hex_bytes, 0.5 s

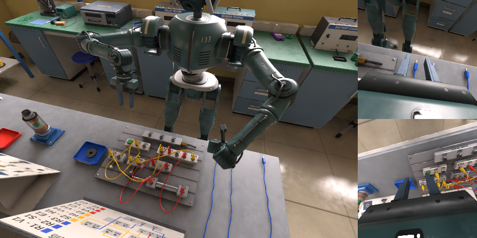R -239 533 574, -8 95 -29, 96 0 -26, 40. L 195 625 421, 19 67 72, 96 1 -27, 36. Base. Camera 710, 1 74 67, 100 -1 0

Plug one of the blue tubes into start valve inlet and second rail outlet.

800800800800800800A1F6DD8159078018597FBAB3800800800
